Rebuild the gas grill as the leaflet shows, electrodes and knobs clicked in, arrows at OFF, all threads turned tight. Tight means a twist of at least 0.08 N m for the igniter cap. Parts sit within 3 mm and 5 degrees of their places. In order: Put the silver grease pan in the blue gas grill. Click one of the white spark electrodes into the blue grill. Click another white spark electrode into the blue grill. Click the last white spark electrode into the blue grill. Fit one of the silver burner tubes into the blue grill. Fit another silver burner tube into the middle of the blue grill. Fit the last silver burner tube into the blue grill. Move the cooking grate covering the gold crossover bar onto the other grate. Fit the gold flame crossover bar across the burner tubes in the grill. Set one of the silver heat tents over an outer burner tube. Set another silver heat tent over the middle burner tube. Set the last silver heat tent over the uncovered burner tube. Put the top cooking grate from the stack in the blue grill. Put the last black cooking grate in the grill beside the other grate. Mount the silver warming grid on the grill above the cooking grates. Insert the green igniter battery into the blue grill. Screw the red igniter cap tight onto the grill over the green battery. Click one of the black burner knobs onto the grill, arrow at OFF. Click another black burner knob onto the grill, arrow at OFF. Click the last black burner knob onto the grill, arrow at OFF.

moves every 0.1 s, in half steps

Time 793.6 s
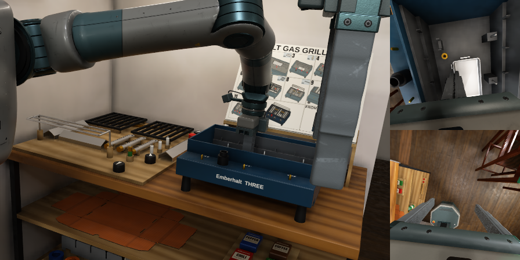C516 R532524338500600500471500404128e460471295 L542600516499600502541499591002e516492445

L499502499
hold
hold
L497500500500500503510
hold
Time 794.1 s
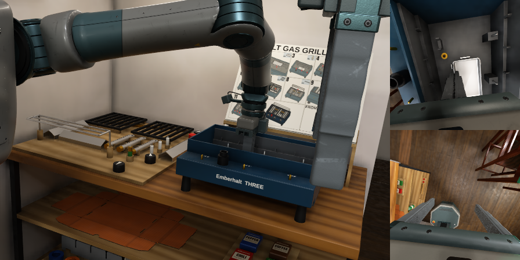C516 R532524338500600500471500404128e460471295 L543600516500600501541499591002e516492445

hold
hold
L499490499
L497478497
